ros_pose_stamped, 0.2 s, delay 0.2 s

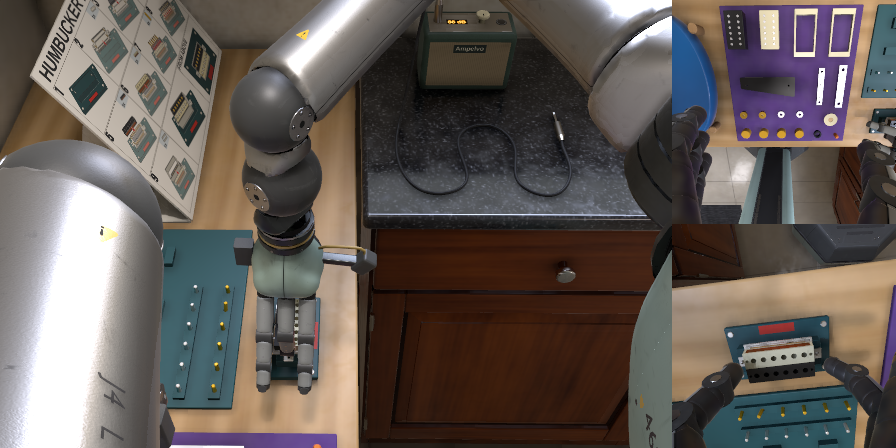R 413 -325 57, 1 1 -100, -4 100 1, 72, tips 0 -46 145, 23 99 133, 0 43 147, -23 99 133. L 484 -28 256, 0 0 -100, 0 -100 0, 126, tips 0 76 145, 23 -74 147, 0 -74 147, -23 -74 147. Base. Camera 311 150 769, 7 -66 -75, -100 -10 0
right_pose: {position: {x: 0.4135, y: -0.3250, z: 0.0568}, orientation: {x: -0.021, y: 1.000, z: 0.003, w: 0.004}}
right_gripper: {position: 0.0716}
right_thumb: {thumb_x: 0.0000, thumb_y: -0.0461, thumb_z: 0.1451}
right_index: {index_x: 0.0230, index_y: 0.0986, index_z: 0.1327}
right_middle: {middle_x: 0.0000, middle_y: 0.0432, middle_z: 0.1465}
right_ring: {ring_x: -0.0230, ring_y: 0.0986, ring_z: 0.1327}
left_pose: {position: {x: 0.4845, y: -0.0277, z: 0.2563}, orientation: {x: -1.000, y: 0.000, z: 0.001, w: 0.001}}
left_gripper: {position: 0.1261}
left_thumb: {thumb_x: 0.0000, thumb_y: 0.0757, thumb_z: 0.1449}
left_index: {index_x: 0.0230, index_y: -0.0741, index_z: 0.1465}
left_middle: {middle_x: 0.0000, middle_y: -0.0741, middle_z: 0.1465}
left_ring: {ring_x: -0.0230, ring_y: -0.0741, ring_z: 0.1465}
base: {forward: 0.0000, left: 0.0000, turn_left: 0.000}

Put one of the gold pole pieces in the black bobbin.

right_pose: {position: {x: 0.4295, y: -0.3099, z: 0.0601}, orientation: {x: 0.116, y: 0.993, z: 0.007, w: 0.007}}
right_gripper: {position: 0.0405}
right_thumb: {thumb_x: 0.0000, thumb_y: -0.0298, thumb_z: 0.1451}
right_index: {index_x: 0.0230, index_y: 0.1019, index_z: 0.1292}
right_middle: {middle_x: 0.0000, middle_y: 0.0250, middle_z: 0.1466}
right_ring: {ring_x: -0.0230, ring_y: 0.1018, ring_z: 0.1296}
left_pose: {position: {x: 0.4847, y: -0.0276, z: 0.2562}, orientation: {x: -1.000, y: 0.000, z: 0.001, w: 0.001}}
base: {forward: -0.0001, left: 0.0001, turn_left: 0.000}
